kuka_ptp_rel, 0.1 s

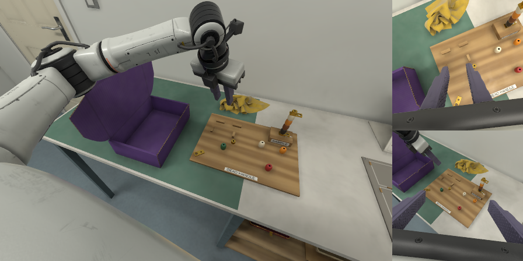R joints 71 62 -20 134 -82 89 35, 397 -168 428, 57 52 -64, 61 -79 -9, 128. L joints 83 39 -72 100 -114 87 49, 579 157 235, 45 -8 -89, -16 -99 0, 35. Torso joints 387. Base. Head 27 47. Camera 141 36 556, 61 31 -73, 45 -89 0

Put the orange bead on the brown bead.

R: PTP_REL {A1 0.31, A2 -0.11, A3 -0.04, A4 -0.14, A5 0.12, A6 0.19, A7 0.06}
L: PTP_REL {A1 -0.36, A2 -3.45, A3 -1.23, A4 -2.68, A5 -1.26, A6 -0.92, A7 0.24}
SET_torso({t1 -1.2})
